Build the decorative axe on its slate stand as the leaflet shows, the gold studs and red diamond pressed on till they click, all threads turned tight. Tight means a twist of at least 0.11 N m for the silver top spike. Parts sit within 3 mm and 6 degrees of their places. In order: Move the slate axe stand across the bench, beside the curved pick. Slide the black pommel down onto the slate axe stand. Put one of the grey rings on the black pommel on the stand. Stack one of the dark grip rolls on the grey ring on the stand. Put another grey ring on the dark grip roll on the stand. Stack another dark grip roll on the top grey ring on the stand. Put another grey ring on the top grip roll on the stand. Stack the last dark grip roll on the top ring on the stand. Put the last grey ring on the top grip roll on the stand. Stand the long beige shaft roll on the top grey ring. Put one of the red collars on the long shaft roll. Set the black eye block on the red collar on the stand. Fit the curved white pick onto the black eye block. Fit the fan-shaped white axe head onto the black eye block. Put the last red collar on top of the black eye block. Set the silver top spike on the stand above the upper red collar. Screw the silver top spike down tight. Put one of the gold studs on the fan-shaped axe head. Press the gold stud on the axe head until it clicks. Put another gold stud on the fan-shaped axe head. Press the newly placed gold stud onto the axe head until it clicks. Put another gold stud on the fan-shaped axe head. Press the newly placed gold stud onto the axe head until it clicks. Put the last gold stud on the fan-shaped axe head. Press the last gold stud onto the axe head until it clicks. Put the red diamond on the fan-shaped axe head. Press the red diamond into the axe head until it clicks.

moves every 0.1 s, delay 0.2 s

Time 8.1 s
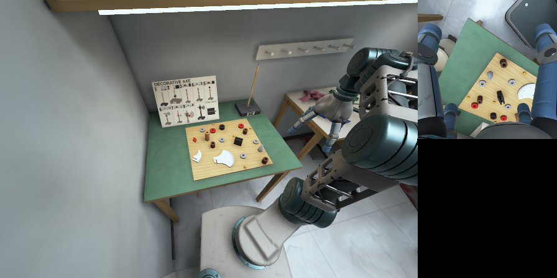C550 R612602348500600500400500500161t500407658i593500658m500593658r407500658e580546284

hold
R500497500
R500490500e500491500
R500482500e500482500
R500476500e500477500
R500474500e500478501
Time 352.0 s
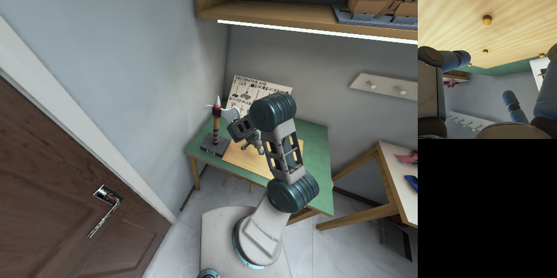C550 R591663380570567524522447582070t500458658i624500638m500547658r376500638e549563330

Rt500513500m500487500
Rt500512500m500487500
Rt500506500m500487500
Rt500502499m500497499
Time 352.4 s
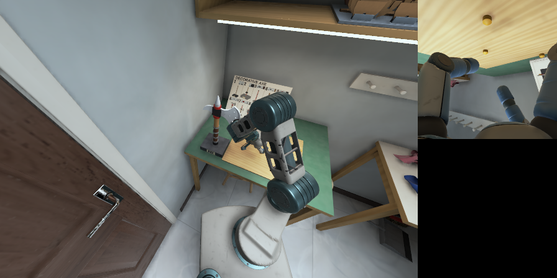C550 R591663380570567524522447582040t500474658i624500638m500532658r376500638e549563330

Rt500503499i499500501m500497499r501500501
Rt500502500i500500499m500496500r500500499
Rt500502500i499500500m500496499r501500501
Ri498500502r502500502
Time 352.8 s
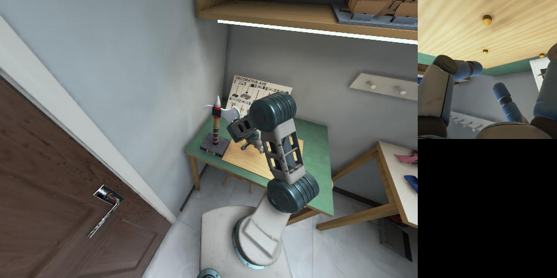C550 R591663380570567524522447582029t500478657i623500639m500526657r376500639e549563330

Ri501500499m500499500r499500500
hold
Rm500499501
hold
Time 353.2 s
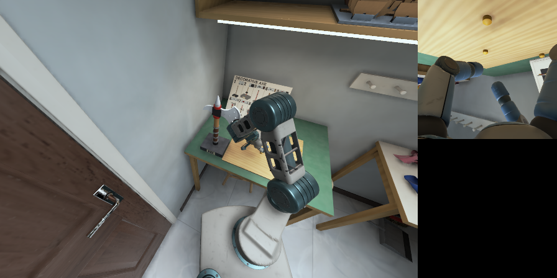C550 R591663380570567524522447582026t500478657i624500638m500523657r376500638e549563330

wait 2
R500503500498500506500
R500507500495500514500
R501510499493500521500
R501511499491500525500
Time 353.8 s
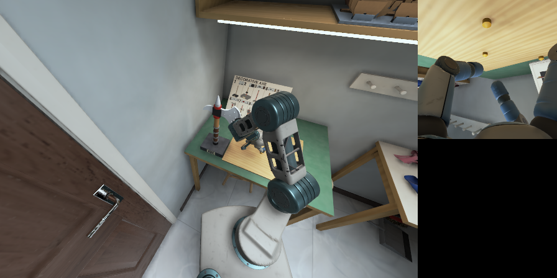C550 R591665380564574521527452584025t500478657i624500638m500522658r376500638e553561328

R500512500491500528500
R500513501491500529500
R501513501491500529500
R501512501491500527500
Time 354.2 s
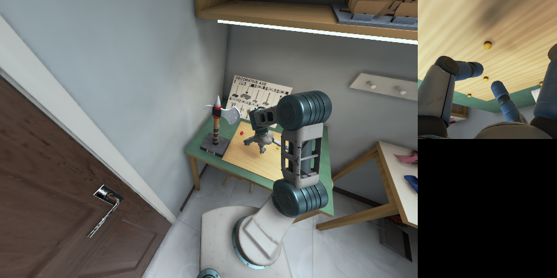C550 R590671379533594511541476588025t500478657i624500638m500522658r376500638e569558324

R501509500493500521500
R501506500495500515500
R500504500497500509500
hold
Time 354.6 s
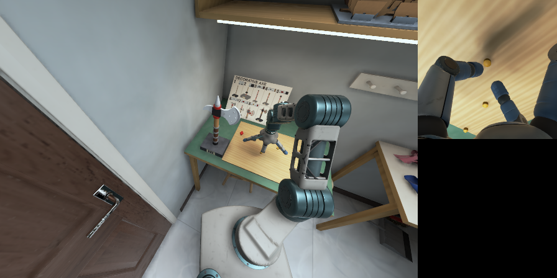C550 R589675379503600501545498589025t500478657i624500638m500522658r376500638e581561326

R500500500
hold
hold
hold
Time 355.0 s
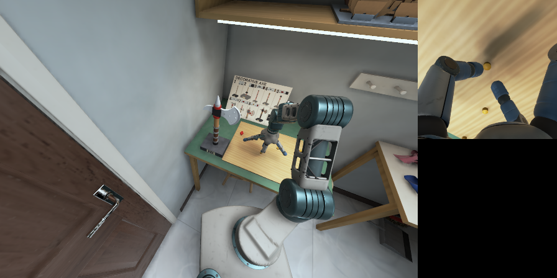C550 R589675379500600500545500589025t500478657i624500638m500522658r376500638e583562326

R500509500
R500518500
R500523501
R500521500501500500500
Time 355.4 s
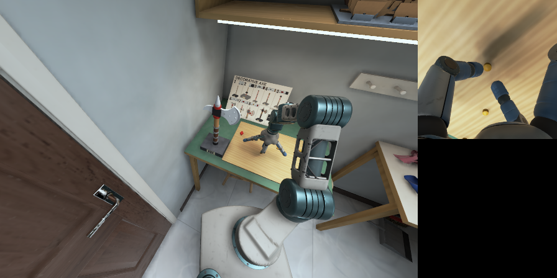C550 R589679379500600500545501589025t500478657i624500638m500522658r376500638e583563328

R500516500
R500510499
hold
Rt500499501
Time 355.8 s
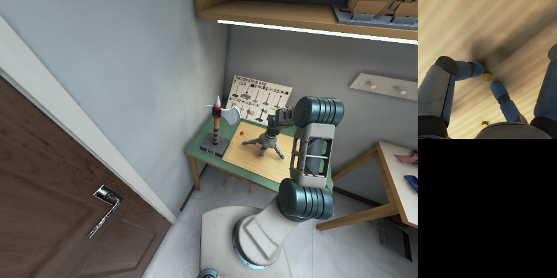C550 R590685380500600501545500589024t500479657i624500638m500521657r376500638e584566332

R500505500m500502501
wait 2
R500504500
R500502500t500504501m500496501
hold
Rt500505500m500495500
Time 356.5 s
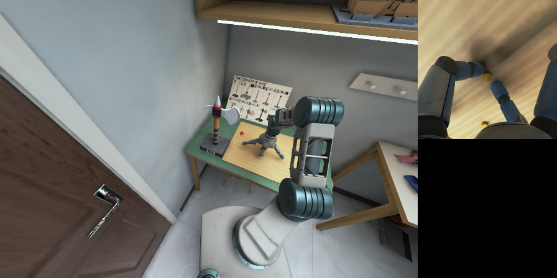C550 R590685379500600500545500589023t500479657i624500638m500521657r376500638e584566331

Rt500504499
Rt500504498i498500501m500494497r501500501
Ri496500503r504500503
Rt500502499i494500505m500495498r505500504
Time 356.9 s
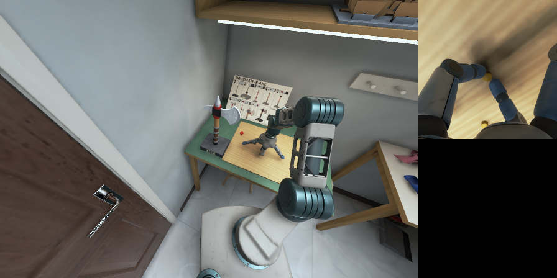C550 R590685380500600501545499589014t500484657i624500638m500517657r376500638e583566331

Ri494500505r505500504
Rm500497499r507500505
Ri495500504
Ri495500504r505500504
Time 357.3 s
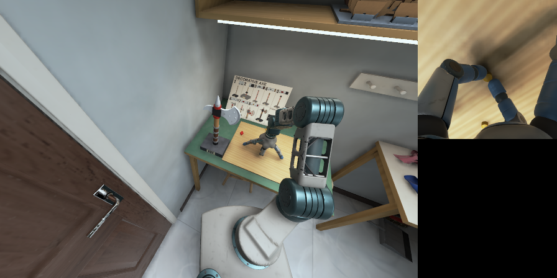C550 R590685379500600501545500589011t500485656i618500643m500515657r382500643e584566331

hold
Ri497500502r503500502
R499501499
R499500499
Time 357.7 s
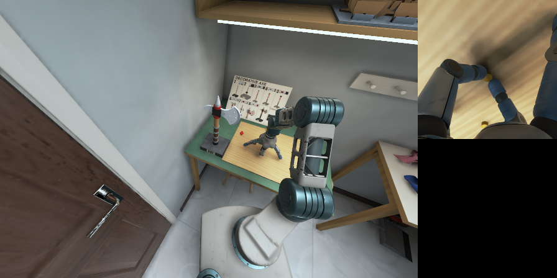C550 R590685379500600501545500589011t500485656i612500648m500515657r388500647e583566331

R499499500
R500497500
R500495500
R500495500
R500496500
R500497500
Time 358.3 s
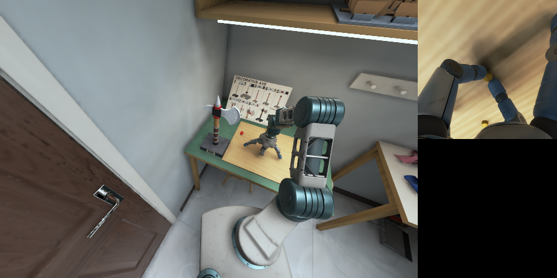C550 R589684379500600500545500589011t500485657i612500648m500515657r389500648e583565330

hold
hold
hold
R498497503500501500500
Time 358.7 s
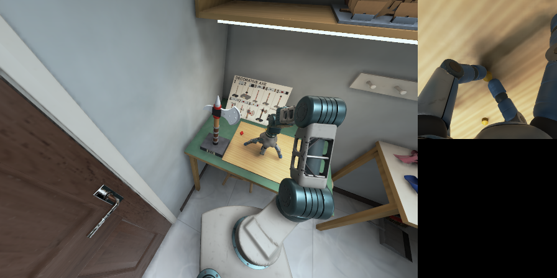C550 R589683379500600500545500589011t500485657i612500648m500515657r389500648e583565330

R495493508500503500500
R491491516500507500500
R486492524500511500500
R481495532500514500500e488510517
R478497537500516500500t500502499e486514522
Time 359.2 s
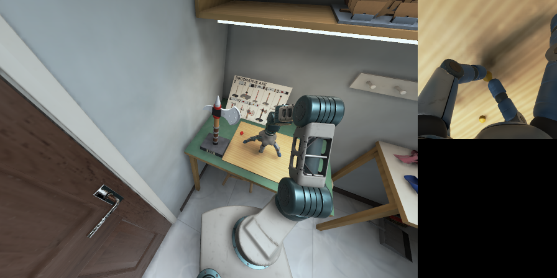C550 R587680384500600500551500586011t500485657i612500648m500515657r389500648e581565333

R477497540500517500500e484516526
R476497541500518500500e482517527
R475498542500518500500
R476498541500518499500
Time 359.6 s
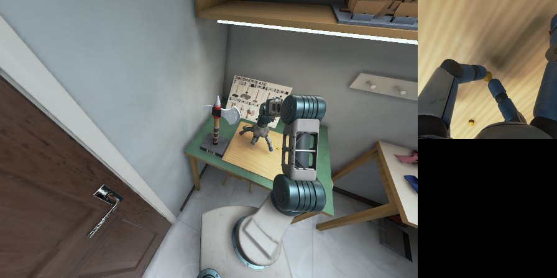C550 R578678400500600500570500572011t500485656i612500648m500515657r389500648e574572343

R478497538501516499500
R480498534501515500500
R485498526501512500500
R489499519501508500500
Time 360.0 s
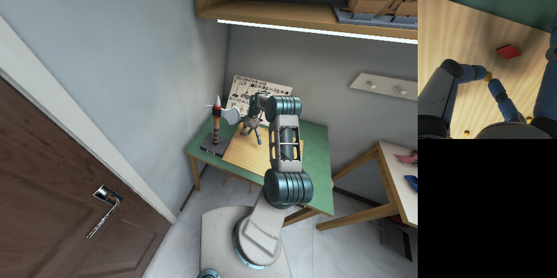C550 R568677416500600500586500552011t500485656i612500648m500515657r389500648e566580353

R494499510
hold
hold
R500500500
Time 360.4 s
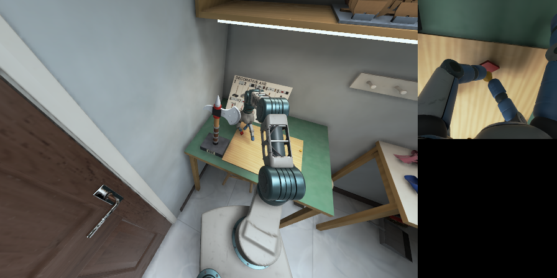C550 R564677423500600500590500543011t500485656i612500648m500515657r389500648e564583356

R500500500500500500500
R500500500
R500502500
R500507500
R500510500
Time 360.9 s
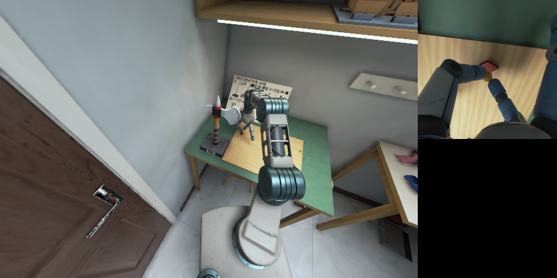C550 R564677423500600500590500543011t500485656i612500648m500515657r389500648e563583357

R500512500
R500510500
R500508500
Rt500501500m500499500
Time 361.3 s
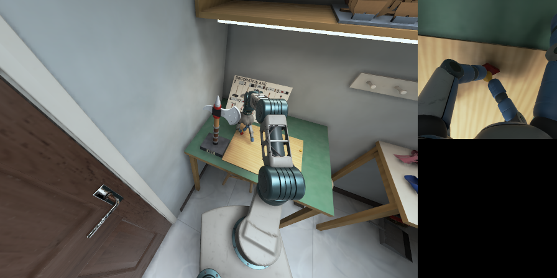C550 R564681423500600500590500543011t500485656i612500648m500515657r389500648e563585358

R500502500t500499500m500499500
R500500500500501500500t500498500m500502500
Rt500497500m500503500
hold
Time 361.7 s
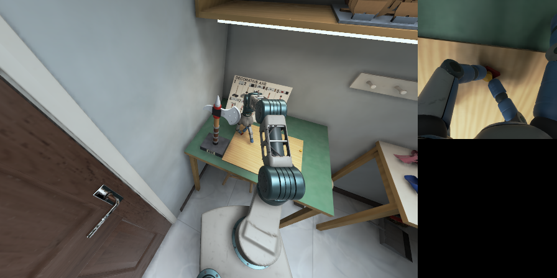C550 R564683423500600500590500543012t500484657i612500648m500515657r389500648e563586358

Ri503500498r497500498
Rt500499500i507500495m500502500r493500495
Rt500498500i509500493r492500494
Rt500498501i508500493r493500494
Ri506500495r494500495
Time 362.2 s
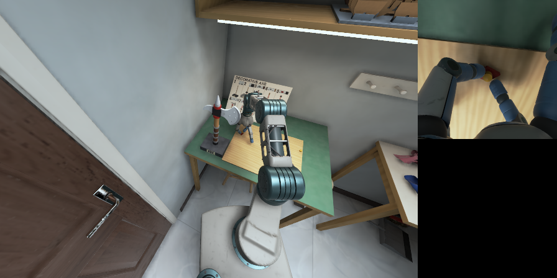C550 R564683423500600500591500542018t500482657i616500645m500519657r385500645e563586358

Ri504500497r496500497
Rr498500499
R500496500i501500499r498500499
R501491499
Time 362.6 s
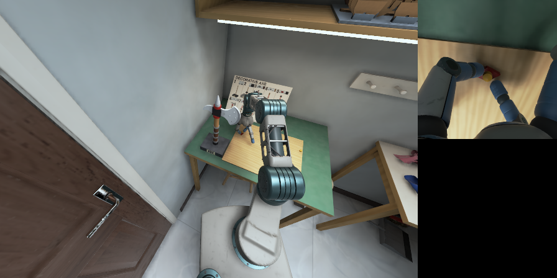C550 R564683423500600500591500542021t500480658i624500639m500519657r378500639e563586358

R505488498r499500499
R509487497
R510488497500499500500
R509492497
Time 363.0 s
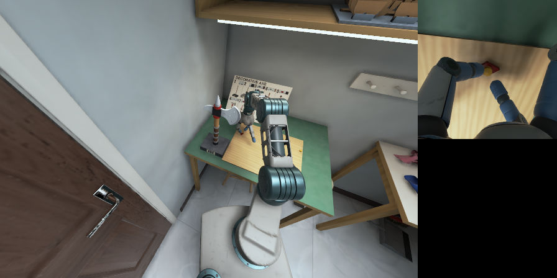C550 R566678422500600500591500542021t500480658i624500638m500519657r376500638e564583356

R506496498
hold
hold
hold
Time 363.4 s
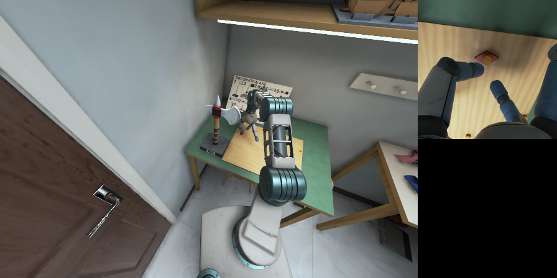C550 R569676421500600500590500543021t500480658i624500638m500519657r376500638e566582355

hold
Rm500501501
Rt500490503i496500503m500511504r504500503
Rt500466507i486500511m500535508r513500511
Rt500443504i476500516m500557504r523500516
Rt500442498i474500516m500561498r526500516
Rt500458493m500546493
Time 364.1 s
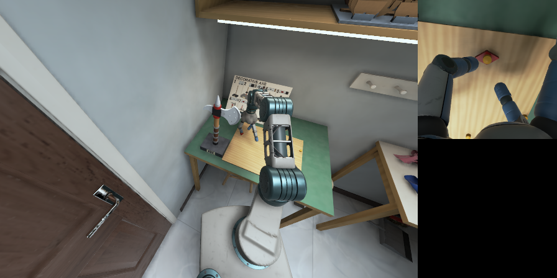C550 R569676421500600500590500543081t500449665i613500647m500548665r386500647e566582355

R500499500i489500505r511500505
hold
hold
Rt500505499i494500500m500495499r507500500
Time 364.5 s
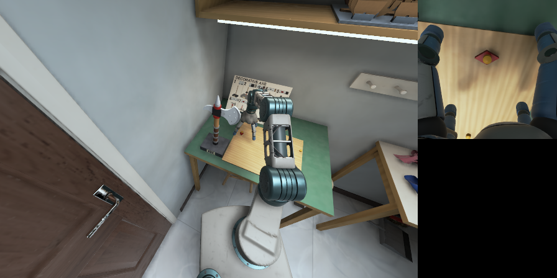C550 R569676421500600500590500543161t500407658i594500657m500592658r405500657e566582355

Rt500512500i488500500m500488500r513500500
Ri488500500
Rt500511500i489500500m500489500r511500500
Rt500511500i489500500m500490500r511500500
Rt500511500i489500500m500490500r511500500
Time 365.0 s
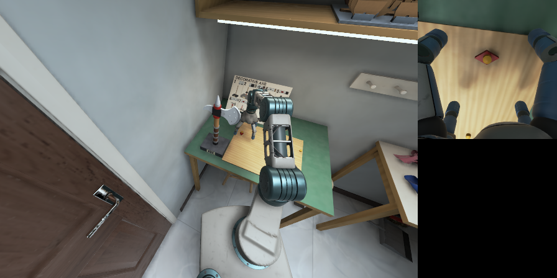C550 R569676421500600500590500543145t500418658i582500658m500582658r418500658e566582355

Rt500511500i489500500m500490500r511500500
Rt500511500i489500500m500490500r511500500
Rt500511500i489500500m500490500r511500500
Rt500511500i489500500m500490500r511500500
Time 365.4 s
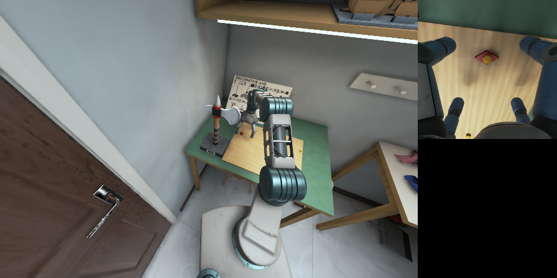C550 R569676421500600500590500543120t500432658i570500658m500571658r430500658e566582355

Rt500511500i489500500m500490500r511500500
Rt500511500i489500500m500489500r511500500
Rt500512500i488500500m500489500r512500500
Rt500512500i488500500m500488500r512500500
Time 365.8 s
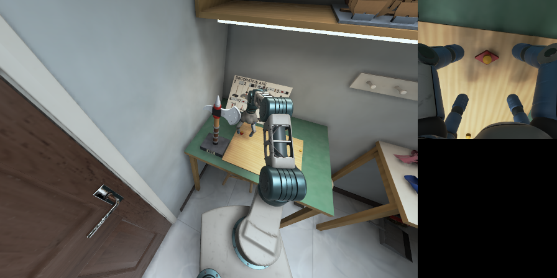C550 R569676421500600500590500543095t500446658i557500658m500559658r443500658e566582355

Rt500513499i488500499m500488499r512500499
Rt500513499i487500499m500487499r513500499
Rt500513500i487500500m500487500r513500500
Rt500512500i488500500m500488500r512500500
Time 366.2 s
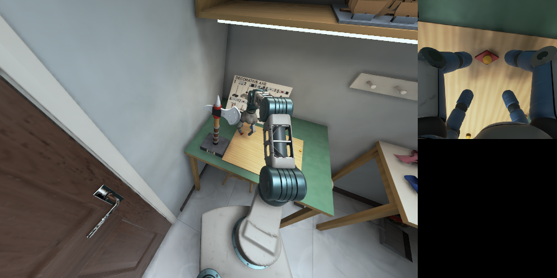C550 R569676421500600500590500543067t500461658i544500658m500546658r456500658e566582355

Rt500512500i489500500m500488500r512500500
Rt500506500i488500500m500487500r512500500
Rt500505500i489500500m500487500r511500500
Rt500503499i496500499m500496499r503500499
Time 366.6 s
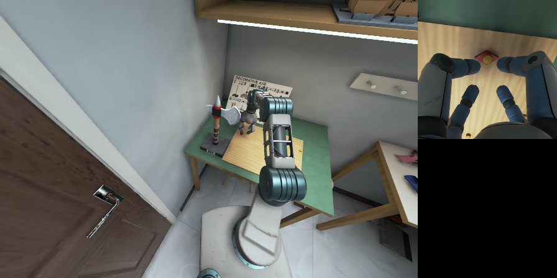C550 R569676421500600500590500543037t500476658i530500657m500532658r470500657e566582355

Rt500506499i497500498m500497498r503500498
Rt500501499i498500499m500497499r502500499
Rt500502500i495500499m500494499r505500499
Rt500500499m500495499
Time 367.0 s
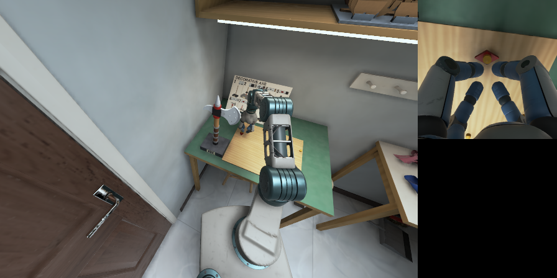C550 R569676421500600500590500543024t500481657i522500656m500524657r477500656e566582355

hold
Rt500500501i501500500m500501500r499500500
Rt500501500i499500500m500499500r501500500
hold
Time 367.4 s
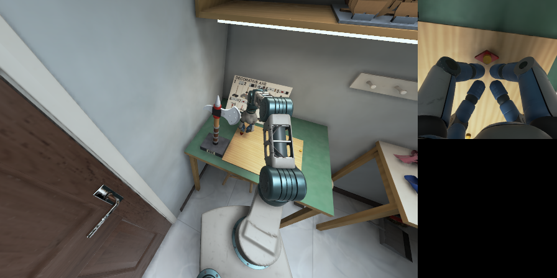C550 R569676421500600500590500543017t500482656i518500656m500518656r482500656e566582355

Rt500498501i502500502m500501502r499500502
hold
Rm500502501r498500501
Rt500499500
R498502500
R494505502
R490508503
R490510504
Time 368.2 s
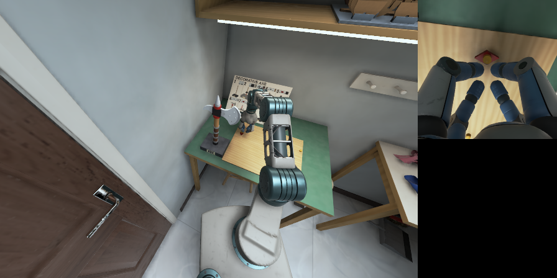C550 R568676421500600500590500543022t500479657i520500658m500520657r480500657e565582356

R493510503
R496510501
R498508500
R499507500
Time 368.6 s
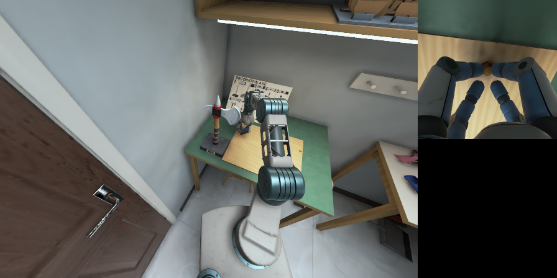C550 R565681423500600500590500543022t500479657i520500658m500520657r480500657e563585357

R500505500
hold
hold
Rt500505500i495500500m500495500r504500500
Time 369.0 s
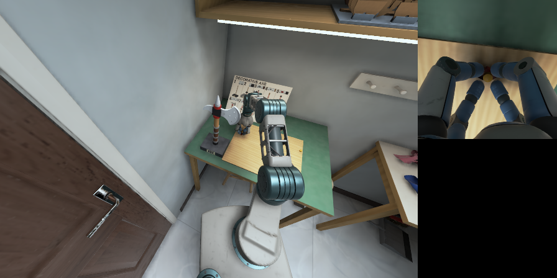C550 R564683423500600500590500543022t500479657i520500658m500520657r480500657e563586358

hold
Rt500505500i494500500r504500500
Rt500504500m500496500r504500500
Rt500503498i495500497m500496498r504500498
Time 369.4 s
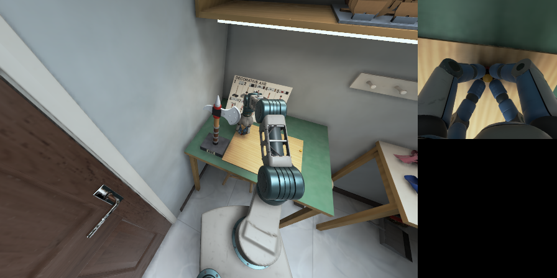C550 R564683423500600500590500543014t500484657i516500658m500516657r483500657e563586358

Rt500502498
Rm500496497
hold
Ri497500499
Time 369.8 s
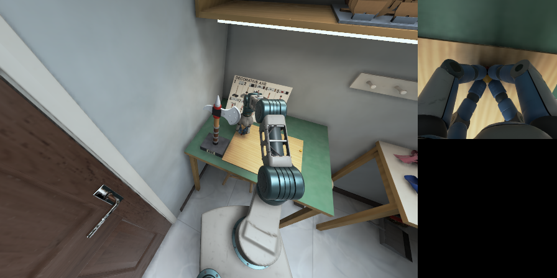C550 R564683423500600500590500543012t500485657i515500657m500516657r484500657e563586358

Rm500497499
hold
hold
R500497500
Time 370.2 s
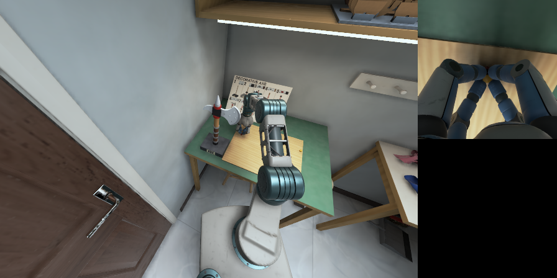C550 R564683423500600500590500543012t500485657i515500657m500516657r484500657e563586358

R500494500
R500490500
R500486500
R500485500
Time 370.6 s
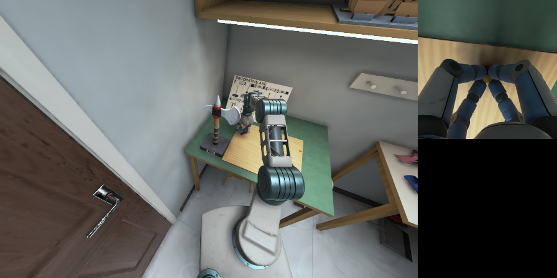C550 R564681423500600500590500543012t500485657i515500657m500516657r484500657e563585357

R500487499
R500492499
hold
hold
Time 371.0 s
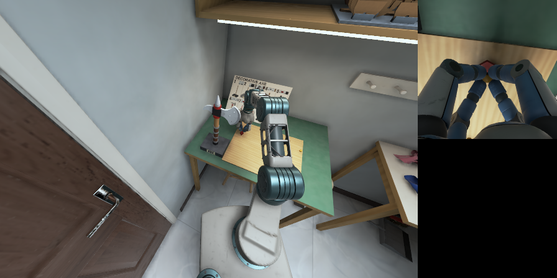C550 R564676423500600500590500543012t500485657i515500657m500516657r484500657e563582356

hold
B497500500
B489500501
B477500502
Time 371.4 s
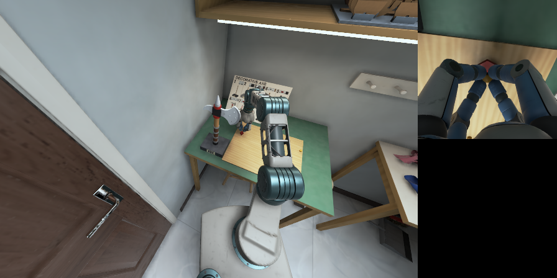C550 R564676422500600500590500543012t500485657i515500657m500516657r484500657e563582356

B465500503
B455500504
B447500505
B441500505
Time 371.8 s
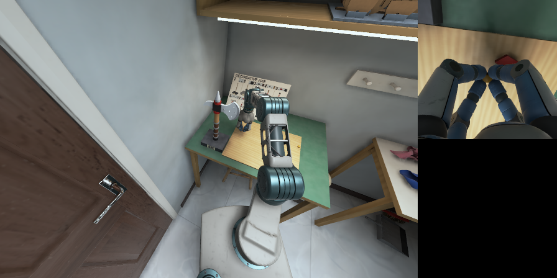C550 R564676423500600500590500543012t500485657i515500657m500516657r484500657e563582356

B438500505
B437500505
B438499506
B442499505
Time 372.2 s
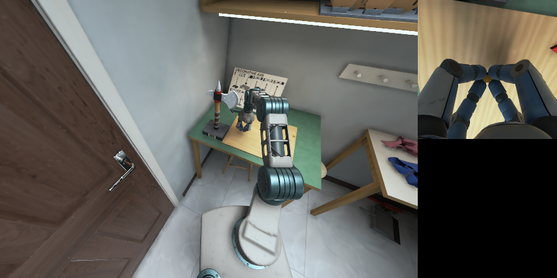C550 R564675423500600500590500543012t500485657i515500657m500516657r484500657e563582356

B448500503
B457500501
B467500502
B479500502
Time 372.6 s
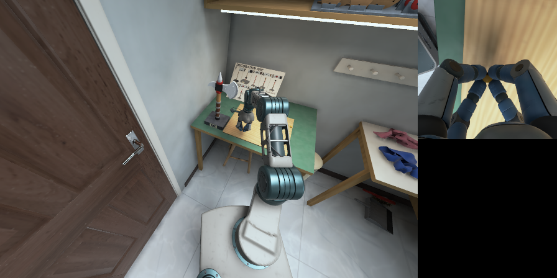C550 R564675423500600500590500543012t500485657i515500657m500516657r484500657e563582357

B491500500
Rt500501500m500496498
hold
hold
